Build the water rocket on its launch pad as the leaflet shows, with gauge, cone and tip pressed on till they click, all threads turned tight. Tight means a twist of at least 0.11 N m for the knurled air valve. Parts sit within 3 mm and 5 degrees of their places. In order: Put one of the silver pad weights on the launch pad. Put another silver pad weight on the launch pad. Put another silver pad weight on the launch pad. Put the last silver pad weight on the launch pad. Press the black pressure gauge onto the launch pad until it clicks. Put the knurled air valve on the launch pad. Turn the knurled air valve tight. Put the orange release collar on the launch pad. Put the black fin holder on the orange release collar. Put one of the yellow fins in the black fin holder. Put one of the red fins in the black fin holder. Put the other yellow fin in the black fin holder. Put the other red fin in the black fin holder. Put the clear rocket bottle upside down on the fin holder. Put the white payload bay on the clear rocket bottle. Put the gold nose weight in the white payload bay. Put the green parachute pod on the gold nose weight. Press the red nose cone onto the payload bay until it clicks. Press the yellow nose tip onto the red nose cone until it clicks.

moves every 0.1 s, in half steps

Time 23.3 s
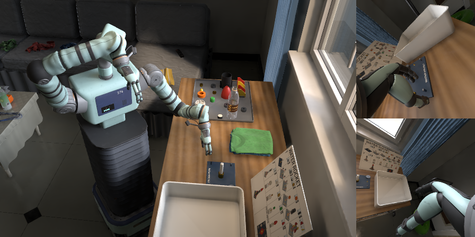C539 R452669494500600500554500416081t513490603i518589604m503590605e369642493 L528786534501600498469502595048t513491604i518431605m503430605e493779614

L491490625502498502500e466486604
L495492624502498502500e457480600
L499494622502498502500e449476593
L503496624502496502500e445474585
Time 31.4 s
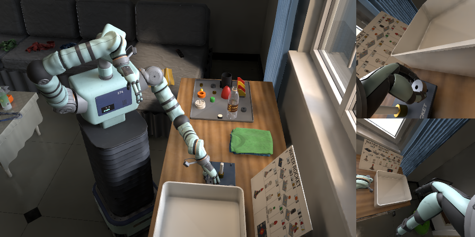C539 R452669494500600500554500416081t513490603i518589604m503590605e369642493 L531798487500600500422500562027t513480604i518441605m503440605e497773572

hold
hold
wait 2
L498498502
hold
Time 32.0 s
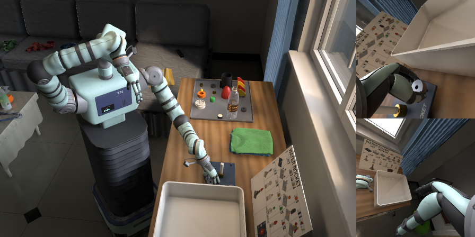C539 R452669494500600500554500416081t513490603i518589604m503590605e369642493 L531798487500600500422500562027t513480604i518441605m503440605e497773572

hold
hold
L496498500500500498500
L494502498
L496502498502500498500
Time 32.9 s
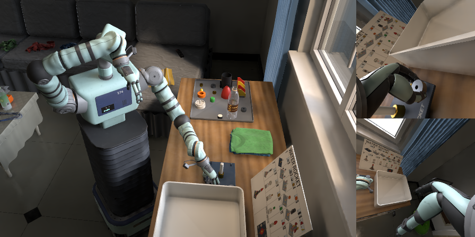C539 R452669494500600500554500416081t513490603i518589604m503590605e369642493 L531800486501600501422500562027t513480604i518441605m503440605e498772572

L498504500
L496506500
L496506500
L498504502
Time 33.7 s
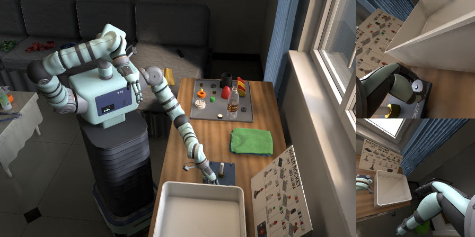C539 R452669494500600500554500416081t513490603i518589604m503590605e369642493 L531804486501600501422500562027t513480604i518441605m503440605e498773573

hold
L498498502
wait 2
Lt500492498i500505499m500503499
L498496502t501500500i500501500m500501500
Lt500501500i500499500m500499500
L498494500t500501500i500498500m500498500
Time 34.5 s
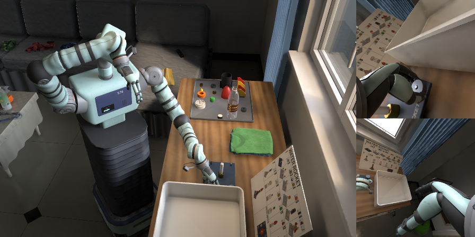C539 R452669494500600500554500416081t513490603i518589604m503590605e369642493 L531804486501600501422500562029t513481604i518440605m503439605e498773573

L498492500t500502500i500498500m500498500
L498488502t500502500i500497500m500497500
L500472502t500509500i500492500m500492500
L500450506m500494500
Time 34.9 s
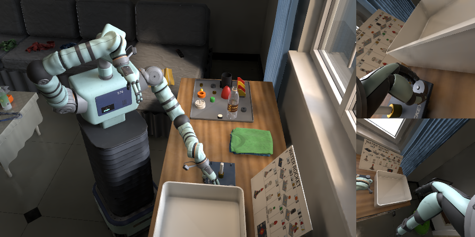C539 R452669494500600500554500416081t513490603i518589604m503590605e369642493 L531802486501600501422500562037t512485604i518436605m503435605e498773573

L501424524
L502406546500498498500
L506412574i500499500
L509430596500496500500e500514540
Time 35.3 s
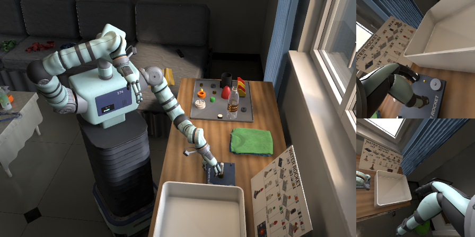C539 R452669494500600500554500416081t513490603i518589604m503590605e369642493 L532784496502600500421501562048t512491604i518431605m503431605e497774575

L510446608502494500500
L510458614502494500500
L512468618502494502500
L512474619502492502500
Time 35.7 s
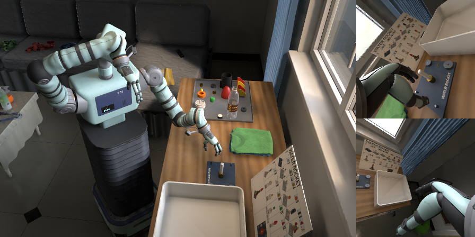C539 R452669494500600500554500416081t513490603i518589604m503590605e369642493 L535775521501600499419502558048t512491604i518431605m503431605e495779587

L510480620504490500500e485514557
L510484620504490500500
L512486619502490500500
L511488622502488500500
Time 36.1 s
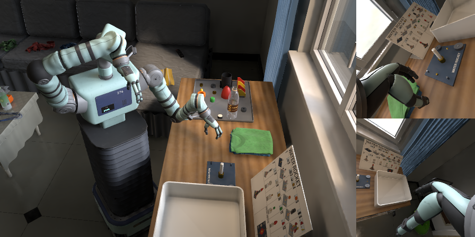C539 R452669494500600500554500416081t513490603i518589604m503590605e369642493 L538771547502600499415502552048t512491604i518431605m503431605e491782601

L511490622502486502500
L510492620502486502500
L513494621502486500500e483486597
L510494620502484500500e477480601
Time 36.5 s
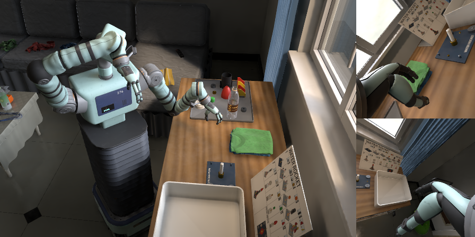C539 R452669494500600500554500416081t513490603i518589604m503590605e369642493 L541770573501600500410501544048t512491604i518431605m503431605e486781619

L510494614502484500500e470484576
L510496604502484500500e467492552
L507498584502486500500e472496534
L503498562502490500500e479498521
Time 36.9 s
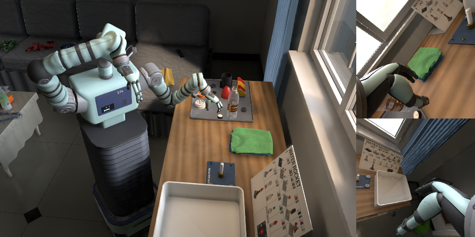C539 R452669494500600500554500416081t513490603i518589604m503590605e369642493 L543770596501600500406501533048t512491604i518431605m503431605e480779632

L502498534502494500500
L499498512
L498496502
hold
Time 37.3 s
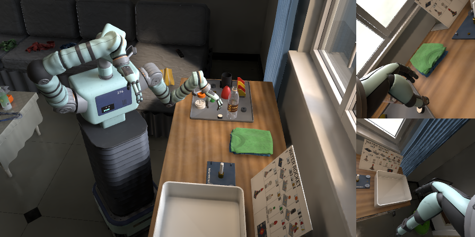C539 R452669494500600500554500416081t513490603i518589604m503590605e369642493 L544770600501600501405500531048t512491604i518431605m503431605e478778634

hold
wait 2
L498496498
hold
L496496500
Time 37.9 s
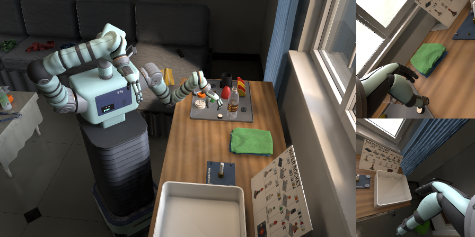C539 R452669494500600500554500416081t513490603i518589604m503590605e369642493 L544770600501600501405500531048t512491604i518431605m503431605e478778634

hold
hold
R496492502 L498490500e500480528
R494478504e496480508 L498476502498500498500e498436580
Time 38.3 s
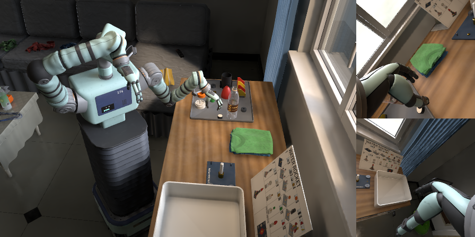C539 R452669494500600500554500416081t513490603i518589604m503590605e369642493 L544769600501600501405501531048t512491604i518431605m503431605e478776637

R492460506498500500500e495464514 L496462504e500398606
R492448506e497456516 L494450504498500500500e510378602
R494446502e499456514 L496446502e516378581
R498456498e498460508 L498456498e511400553
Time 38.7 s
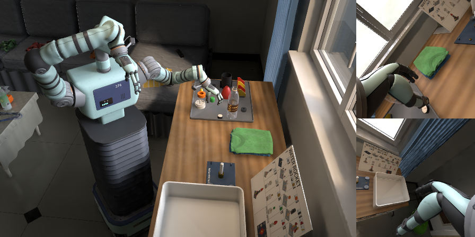C539 R451659495500600499554499416081t513490603i518589604m503590605e368633497 L544759601502600500405501530048t512491604i518431605m503431605e481751658

R500462494e498460508 L498460498e508408542
R500462494e498460508 L498458498e510406540
R500468496e498462504 L498464500500500500500e510410534
R498480498e498470500 L498480500e508422528
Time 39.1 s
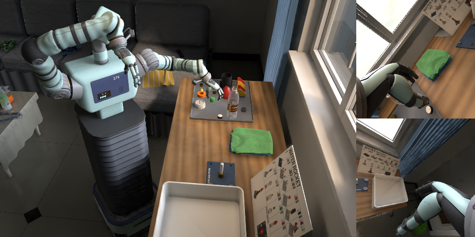C539 R452651494500600499554499416081t513490603i518589604m503590605e367624499 L544751600501600501405501530048t512491604i518431605m503431605e483731667

R498496498502500500500 L496494502500500500500e505452516
R498500498 Le500484508
L498496498
hold
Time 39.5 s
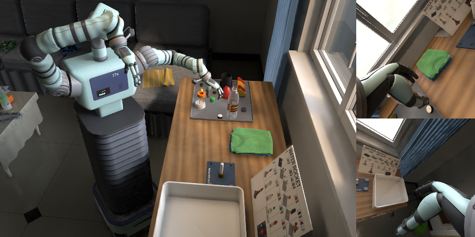C539 R452651494500600500554500416081t513490603i518589604m503590605e367622498 L544751600501600501405501530048t512491604i518431605m503431605e484724669

L498494500
L499494516500498500500
L500496540500494500500
L504498568500488500500
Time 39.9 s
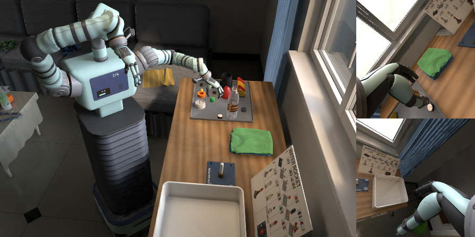C539 R452651494500600500554500416081t513490603i518589604m503590605e367622498 L544751603501600501404500529048t512491604i518431605m503431605e481724671

L509500596500480500500
L510502612500476500500
L510504618500474500500
L510506618502474498500e442506509
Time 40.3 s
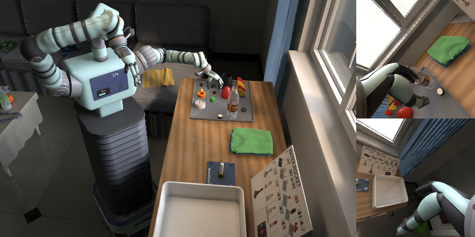C539 R452651494500600500554500416081t513490603i518589604m503590605e367622498 L547752627500600500401500512048t512491604i518431605m503431605e467724675

L510506618502472498500e454508502
L510508618502468500500e464504502
L510512616502466500500
L512516616500464500500
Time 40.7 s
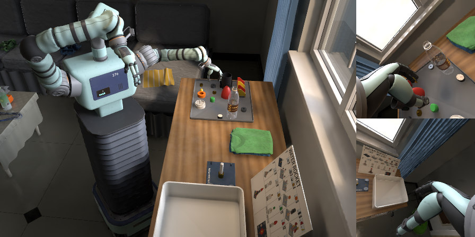C539 R452650494500600500554500416081t513490603i518589604m503590605e367622498 L550754654500600500401500489048t512491604i518431605m503431605e458725676

L512518616502462500500
L510520612502460498500
L510526612502456498500
L512534610502452500500
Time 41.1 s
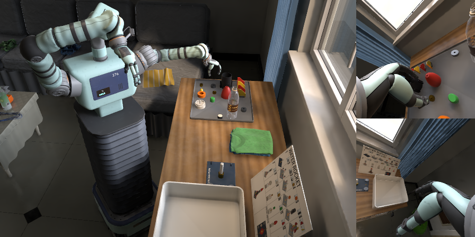C539 R452650494500600500554500416081t513490603i518589604m503590605e367622498 L552760679500600500409500459048t512491604i518431605m503431605e458726676

L512540608502448500500
L512548602502444500500
L511562596502440500500
L510576582504440498500
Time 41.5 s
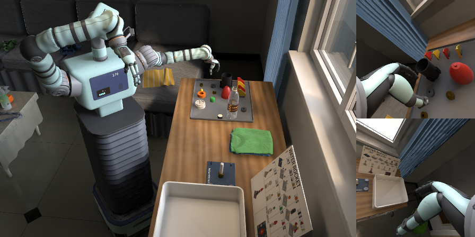C539 R452650494500600500554500416081t513490603i518589604m503590605e367622498 L555772703499600499434498425048t512491604i518431605m503431605e466730672

L508588566504442498500
L504592546504450500500
L503588526504460500500
L503572510504474500500
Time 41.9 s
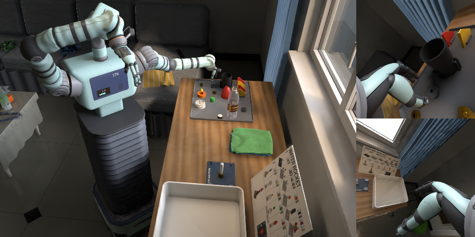C539 R452650494500600500554500416081t513490603i518589604m503590605e367622498 L556792714499600499466499406048t512491604i518431605m503431605e480735664

L502550502502486498500
L500526498
hold
L500498498502500500500
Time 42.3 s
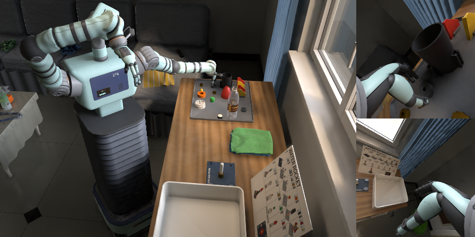C539 R452650494500600500554500416081t513490603i518589604m503590605e367622498 L556800714500600500472500404048t512491604i518431605m503431605e484736661

hold
hold
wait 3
L498496498
hold
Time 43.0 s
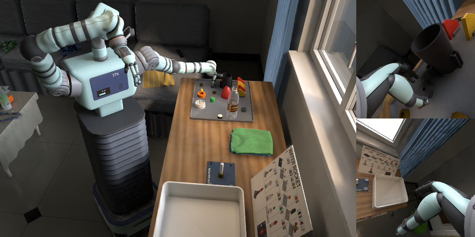C539 R452650494500600500554500416081t513490603i518589604m503590605e367622498 L557800714500600500472500404048t512491604i518431605m503431605e485736661

hold
L502506498
L502516498
L500518500
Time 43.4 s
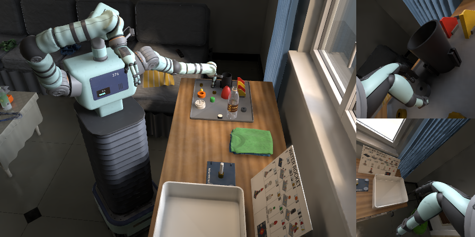C539 R452650494500600500554500416081t513490603i518589604m503590605e367622498 L557803714500600500472500404048t512491604i518431605m503431605e486736660

L500518500
L500512498
L498506498
hold
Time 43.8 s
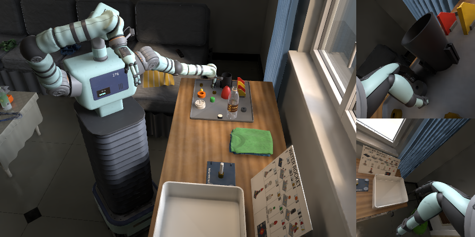C539 R452650494500600500554500416081t513490603i518589604m503590605e367622498 L558806714500600500472500404048t512491604i518431605m503431605e489736658

hold
hold
Lt500494500i500506500m500505500
Lt500488500i500511500m500511500
Lt500488500i500512500m500512500
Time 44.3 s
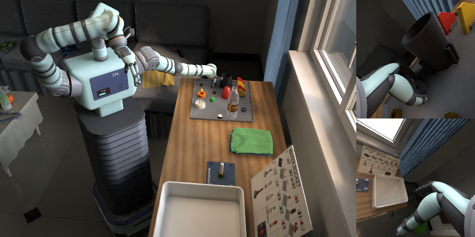C539 R452650494500600500554500416081t513490603i518589604m503590605e367622498 L558806714500600500472500404034t512484605i518438605m503438605e489736658

Lt500496500i500502500m500501500
Lt501492498i500503499m501500499
Lt501486496i499506498m501502498
Li499508498m500505499
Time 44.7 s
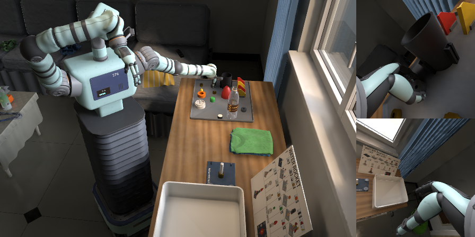C539 R452650494500600500554500416081t513490603i518589604m503590605e367622498 L558806714500600500472500404028t513479604i518440605m504438605e489736658

Lt500492499m500506499
Li500507499
hold
Lt501491498i500505499
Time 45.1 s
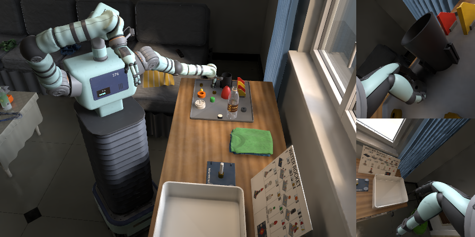C539 R452650494500600500554500416081t513490603i518589604m503590605e367622498 L558806714500600500472500404028t513481604i518442605m503440605e489736658

L498482500
L498458498
L497430488500502500500
L498402470500506500500t500489498i500506499
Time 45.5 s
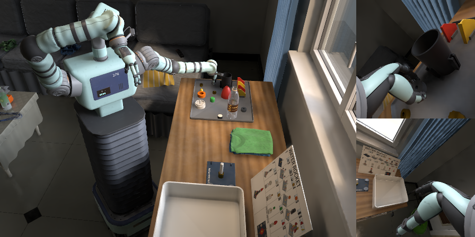C539 R452650494500600500554500416081t513490603i518589604m503590605e367622498 L558795712500600500471500404028t513481604i518442605m503440605e484737661

L497392450498510500500t500488497
L498400432498514500500t501486496i499508498m500505498
L501414416500518500500t501486496m500506498
L503426404500520502500t501485496i499510497m500508498
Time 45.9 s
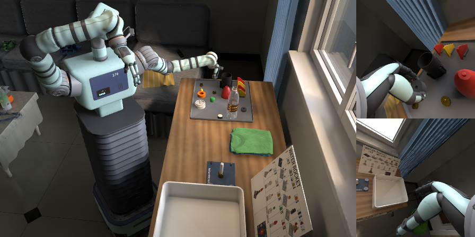C539 R452650494500600500554500416081t513490603i518589604m503590605e367622498 L558775696501600501460501409027t513480604i518442605m503440605e474739664

L502436398498522502500e494514492
L502444392498524502500e501514488
L502452388498524502500e509518479
L502458386498524500500e517520475
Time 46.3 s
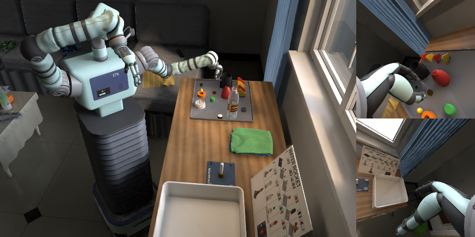C539 R452650494500600500554500416081t513490603i518589604m503590605e367622498 L558764672500600501444501417027t513480604i518442605m503440605e473743660

L504464384498524500500e522520471
L504468382498524502500e528520464
L503472380498526502500e532520460
L501478380498526502500e534522456
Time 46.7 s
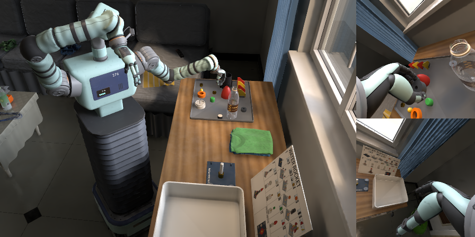C539 R452651494500600500554500416081t513490603i518589604m503590605e367622498 L559758646500600501430501429026t513480604i518442605m503440605e478747653

L501482380498524500500e535522452
L503484378500524500500e537520448
L501488378500526500500
L501490380498526500500
